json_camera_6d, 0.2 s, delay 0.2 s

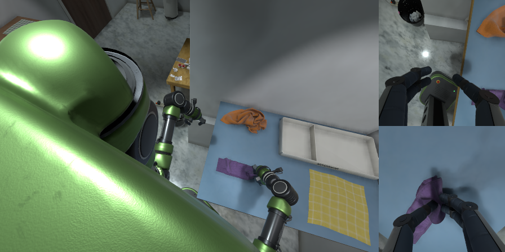R 351 259 850, 10 31 95, 40 86 -32, 1, tips 0 -15 145, 12 3 147, -12 4 147. L 29 -19 907, 12 35 93, 96 19 -20, 40, tips 0 29 146, 12 -28 146, -12 -28 146. Base. Head 44 62. Camera 942, 0 -47 -88
{"right": {"position": [0.351, 0.259, 0.850], "rotation": [0.910, -0.412, 0.037, 0.401, 0.858, -0.322], "gripper": 0.001, "thumb": [0.000, -0.015, 0.145], "index": [0.012, 0.003, 0.147], "middle": [-0.012, 0.004, 0.147]}, "left": {"position": [0.029, -0.019, 0.907], "rotation": [0.249, -0.915, 0.318, 0.961, 0.193, -0.199], "gripper": 0.040, "thumb": [0.000, 0.029, 0.146], "index": [0.012, -0.028, 0.146], "middle": [-0.012, -0.028, 0.146]}, "base": [0.000, 0.000, 0.000], "head": [0.769, 1.078]}

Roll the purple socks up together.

{"right": {"position": [0.332, 0.240, 0.848], "rotation": [0.776, -0.624, 0.089, 0.575, 0.642, -0.507], "gripper": 0.000, "thumb": [0.000, 0.001, 0.138], "index": [0.012, -0.011, 0.141], "middle": [-0.012, -0.008, 0.141]}, "left": {"position": [0.030, -0.019, 0.907], "rotation": [0.249, -0.915, 0.317, 0.961, 0.193, -0.199], "gripper": 0.039, "thumb": [0.000, 0.029, 0.146], "index": [0.012, -0.027, 0.147], "middle": [-0.012, -0.027, 0.147]}, "base": [0.000, 0.000, 0.000], "head": [0.769, 1.078]}
